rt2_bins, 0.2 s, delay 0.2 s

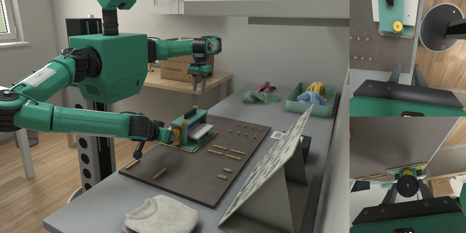R 482 -186 93, 0 87 -50, -100 0 1, 57. L 422 196 186, -1 0 -100, -100 8 1, 36. Base. Camera 998 -1008 546, -48 80 -36, 86 51 1

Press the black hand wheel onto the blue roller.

0 128 129 129 128 128 128 146 128 128 128 128 128 128 171 128 128 128
